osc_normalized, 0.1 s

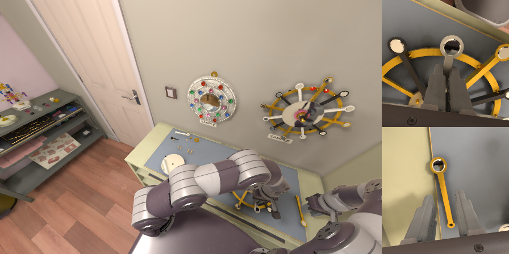R 387 -429 877, 0 0 -100, -11 99 0, 30. L 336 -195 875, 0 1 -100, -21 98 1, 9. Base. Camera 17 30 1610, 64 29 -71, 41 -91 0

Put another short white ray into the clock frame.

[0.000, 0.000, 0.000, 0.000, 0.000, 0.000, 0.37, 0.000, 0.000, 0.000, 0.000, -0.004, 0.005, 1.00, 0.000, 0.000, 0.000]
